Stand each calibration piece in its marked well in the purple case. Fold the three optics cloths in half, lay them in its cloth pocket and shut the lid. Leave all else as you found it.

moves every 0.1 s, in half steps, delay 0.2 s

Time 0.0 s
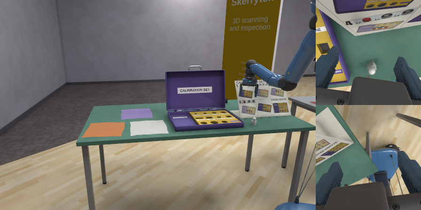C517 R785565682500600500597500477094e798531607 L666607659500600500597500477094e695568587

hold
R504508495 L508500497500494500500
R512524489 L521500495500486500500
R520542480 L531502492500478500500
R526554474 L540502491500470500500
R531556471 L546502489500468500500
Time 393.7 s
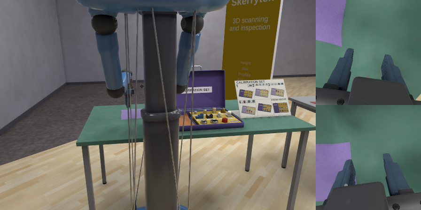C517 R490618651500600500523500403049e527569581 L443618640500600500523500403049e438570561

B508523486
B505516490
B503509495
hold
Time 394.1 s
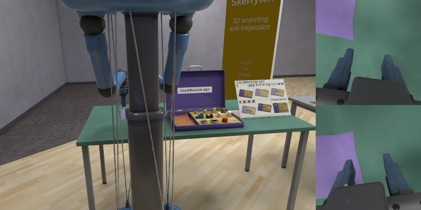C517 R483618654500600500518500402049e516569581 L435618645500600500518500402049e426570567

hold
hold
hold
hold
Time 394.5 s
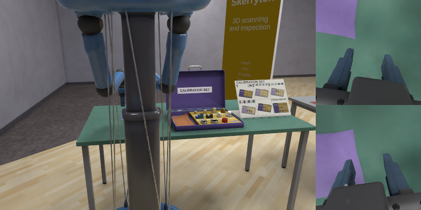C517 R482618654500600500517500401049e514569581 L434618646500600500517500401049e424570567

hold
R500502500 L500502500
R502512499e500514500 L502512499e500514500
R502528499e500530500 L502528499e500530500
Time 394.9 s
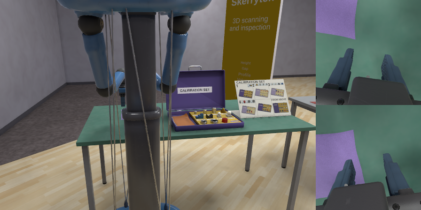C517 R482618654500600500517500401049e514569581 L434618646500600500517500401049e424570567

R500542500e500540500 L500540500e500540500
R498550501e500542500 L498550501e500542500
R498548501e500542500 L498550501e500542500
R500544500e500542500 L500544500e500542500
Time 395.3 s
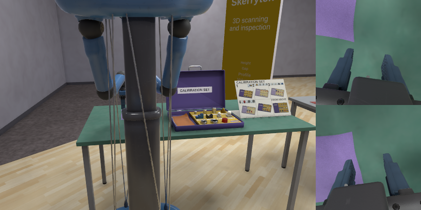C517 R482624654500600500517500401049e514575581 L435624646500600500517500401049e424575567

R500542500e500542500 L502540499e500542500
R502540499e500542500 L502540499e500542500
R502538499e500542500 L500540500e500542500
R500540500e500542500 L500540500e500542500
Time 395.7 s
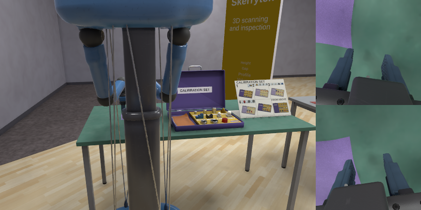C517 R482635654500600500517500401049e514584581 L434635646500600500517500401049e424584567

R500534500e500542500 L499534498e500542500
R500520500e498534501 L499520498e500534500
L500506500
R499500498
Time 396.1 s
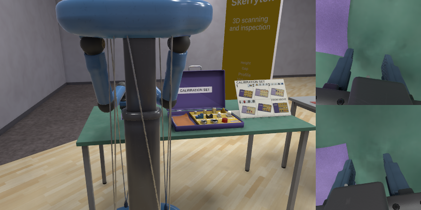C517 R482644654500600500517500401049e514594581 L435643646500600500517500401049e424594567

hold
hold
hold
R498500518 L497500517
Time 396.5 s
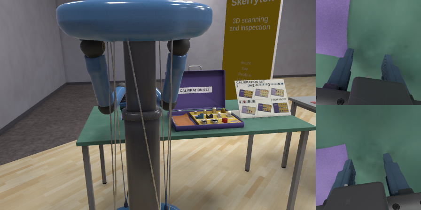C517 R482644654500600500517500401049e514595581 L435644646500600500517500401049e424596568

R496500535 L496500535
R494500551 L494500551
R494500561 L492500562
R492498565 L492498565
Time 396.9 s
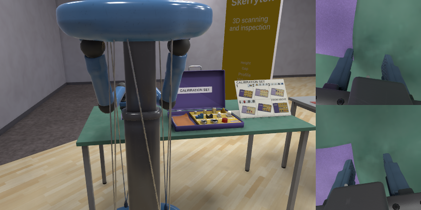C517 R482644658500600500517500401049e513594585 L434644650500600500517500401049e424594571

R492498565 L492498565
R494498563 L492498565
R494498563 L492498565
R492498565 L494498563
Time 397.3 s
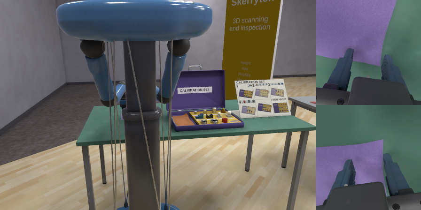C517 R480644672500600500517500401049e509588598 L432644664500600499517499401049e424588585

R491498563 L492500562
R493500556 L492502557
R495504548 L493506549
R496512532 L496512532
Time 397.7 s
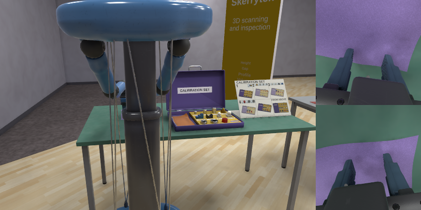C517 R478644686500600500517500401049e505577612 L431644678500600499517499401049e425577599

R499518516 L498516514
R501512504 L500512503
hold
R499500498
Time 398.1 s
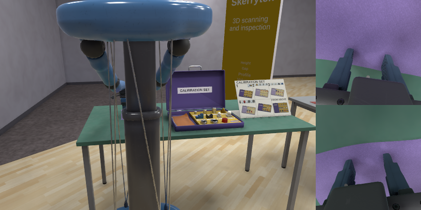C517 R478647694500600500517500401049e503566621 L430647686500600499517499401049e425567609

hold
hold
hold
L502500499
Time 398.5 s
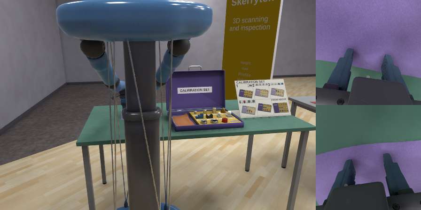C517 R478648694500600500517500401049e503565622 L430648686500600500517500401049e425566609

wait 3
R500500500 L500500500
R500504500 L500504500
R500506500 L500506500
R500506500 L500504500
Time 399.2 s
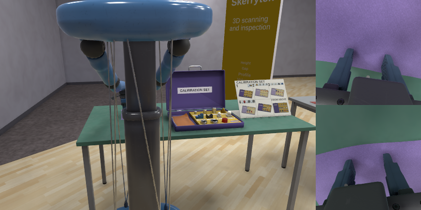C517 R478648694500600500517500401049e503565622 L430648686500600500517500401049e425567609

R500506500 L500504500
R500506500 L500504500
L500504500
R500506500 L500506500
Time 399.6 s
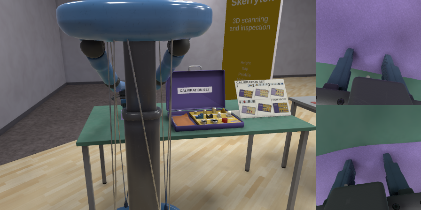C517 R478649694500600500517500401049e502564623 L430649686500600500517500401049e425566610

L500508500
hold
R500506500500500500493 L500506500500500500493
R500508500
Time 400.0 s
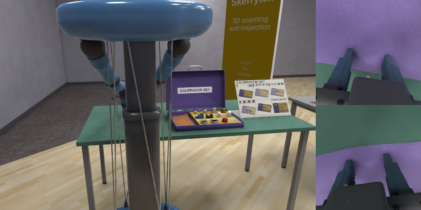C517 R478649694500600500517500401049e502563623 L430649686500600500517500401049e425565611

hold
L500508500500500500504
hold
R500506500
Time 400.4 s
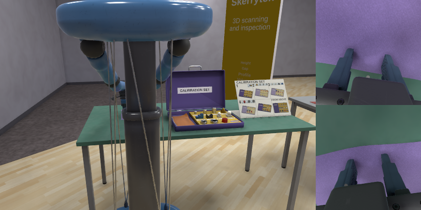C517 R478649694500600500517500401043e502563623 L430649686500600500517500401049e425565611

hold
hold
R500508500500500500494 L500506500502500499492
hold
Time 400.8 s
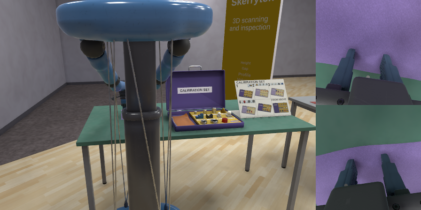C517 R478649694500600500517500401043e502563623 L430649686499600500517500401044e425565611

L500508500
hold
L500508503500500500500
hold
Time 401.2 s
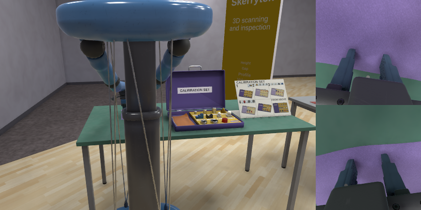C517 R478649694500600500517500401042e502563623 L430649685500600500517500401041e425565610

R501506502500500500493 L500506503500500500494
hold
R500508500 L500508500
hold
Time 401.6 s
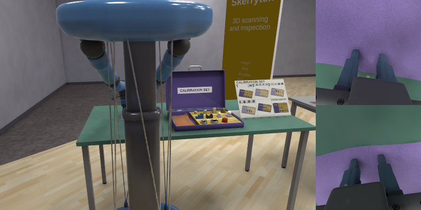C517 R478649694500600500517500401031e502563623 L430649686500600500517500401032e425565611

R500508500500500500493 L500510500500500500493
hold
R500506503
hold
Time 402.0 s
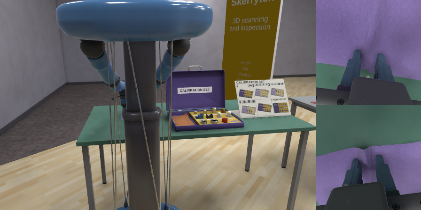C517 R478649694501600500517500401025e502563623 L430649686499600500517500401026e425564611

R501508502500500500494 L500508500499500498493
hold
L499510498500500500500
hold
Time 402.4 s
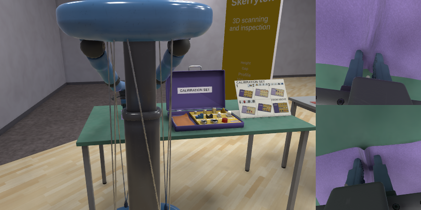C517 R478649694501600500517500401020e502563623 L430649686500600500517500401019e425564611

R500506500500500500492 L499508498500500500493
hold
R500508500 L499510498
hold
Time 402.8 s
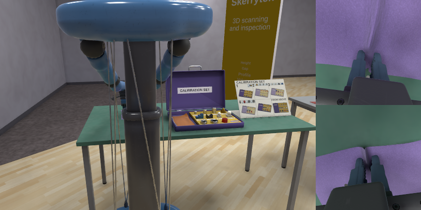C517 R478649694500600500517500401013e502563623 L430649686500600500517500401014e425565610

R500508500498500501496 L499510498499500498495
hold
R501506502500500500500
hold
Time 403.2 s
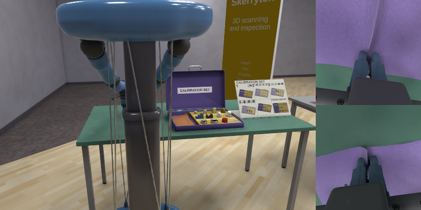C517 R478649694500600500517500401008e502562624 L430649686500600500517500401009e425565611

R501508502500500500495
L499508498
R502508499 L499510498
hold
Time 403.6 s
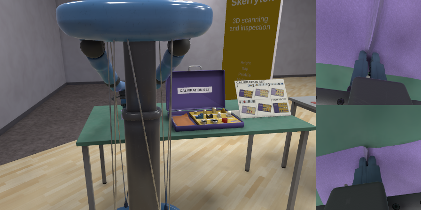C517 R478649694500600500517500401002e502562624 L430649686500600500517500401008e425565611

hold
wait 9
L499508498
hold
L499510498
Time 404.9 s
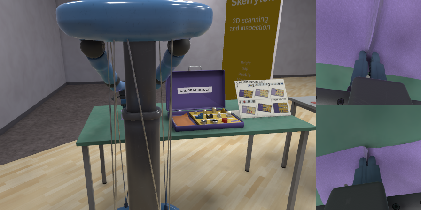C517 R478649694500600500517500401002e502563623 L430649686500600500517500401008e425565611

R502506499
hold
R502508499
hold
hold
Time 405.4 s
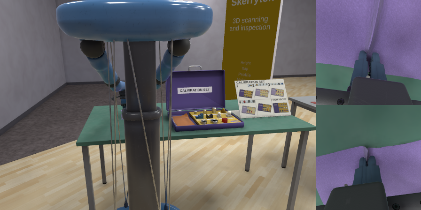C517 R478649694500600500517500401002e502563623 L430649686500600500517500401008e425565611

hold
hold
hold
hold
hold
hold
L499508498
hold
L499510498
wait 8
R502510499
hold
R502508499
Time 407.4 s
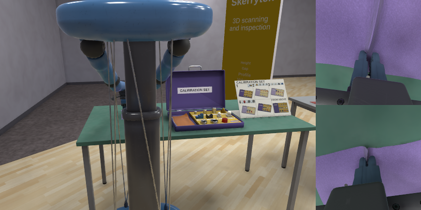C517 R478649694500600500517500401002e502563623 L430649686500600500517500401008e425565611

hold
hold
hold
hold
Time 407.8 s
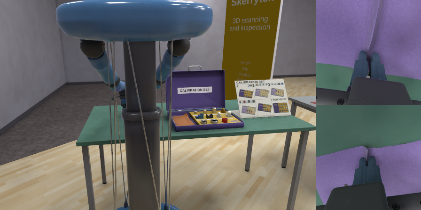C517 R478649694500600500517500401002e502563623 L430649686500600500517500401008e425565611

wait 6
R502504499 L499506498
R502494499e502488499 L499496498e500488497
R502478499e501468502 L499480498e500470500
R500460500e500462500 L500462500500500500495e500462500
R500450497e503472493 L500448497e500470493
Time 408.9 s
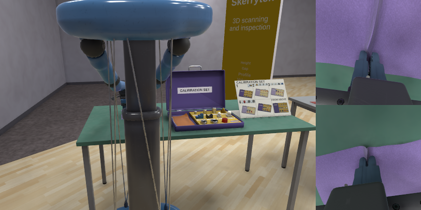C517 R478648694500600500517500401002e502562623 L430648686500600500517500401007e425564610

R502450496e504472492 L500448497500500500493e500470493
R502500499e498490504 L500500500e501492504
R500524500e498514504 L500524500e500514503
hold
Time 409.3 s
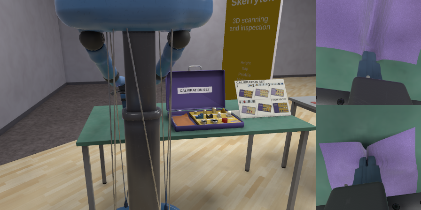C517 R478638694500600500517500401002e503555622 L430638686500600500517500401000e425557609

hold
hold
hold
hold
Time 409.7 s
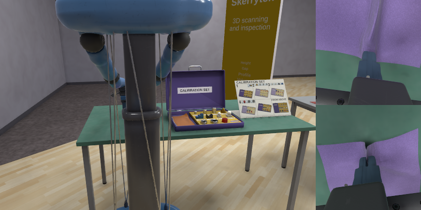C517 R478642694500600500517500401002e502557622 L430642686500600499517499401000e425559610

hold
hold
hold
hold
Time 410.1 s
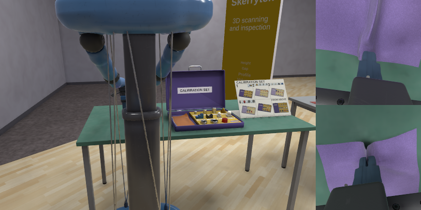C517 R478642694500600500517500401002e502557622 L430642686500600500517500401000e425559610

hold
hold
L507498503500500500534
L512498503501500502500
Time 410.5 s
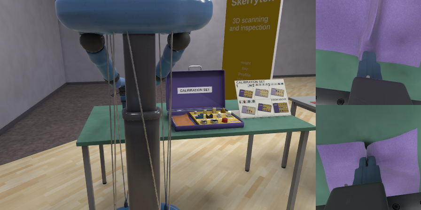C517 R478642694500600500517500401002e502557622 L430642686500600500517500401000e425559610

L512500503
L507506503
L502510503
L501514502
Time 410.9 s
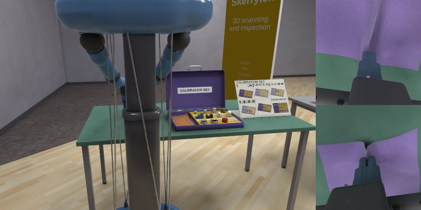C517 R478642694500600500517500401002e502557622 L432642687500600500517500401002e426557611

L501518502
L502514499e502448530
L500508497e499484508
Le497516490
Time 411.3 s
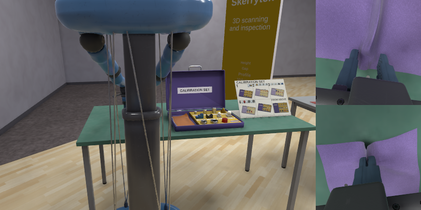C517 R478642694500600500517500401002e502557622 L433645687500600500517500401034e427550616

L499500498
hold
hold
hold
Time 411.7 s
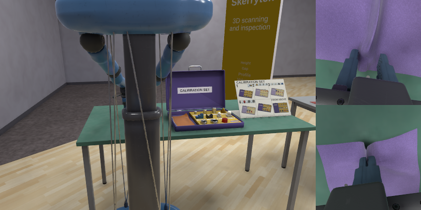C517 R478642694500600500517500401002e502558622 L433646686500600500517500401034e427549616

hold
L500498500e497526482
R499498498e501516494 Le497548475
Re503528490 Le497554475
Re503534490 Le498552480
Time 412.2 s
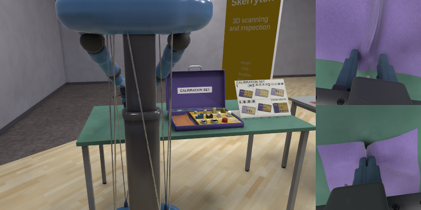C517 R478642694500600500517500401002e502558622 L433646686500600500517500401034e426552615

Re503524493 Le498540484
Re505550489 Le497574472
Re503550490 Le497566478
R500498500 L500498500
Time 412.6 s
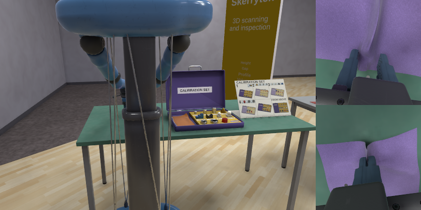C517 R478642694500600500517500401002e503562621 L433646686500600500517500401034e426558612

hold
hold
hold
hold
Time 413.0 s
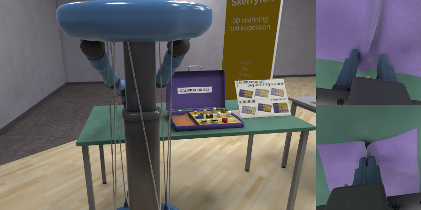C517 R478642694500600500517500401002e503568620 L433646686500600500517500401034e426567609

L501502502
L500506503
L500506503502502499500
L500506503
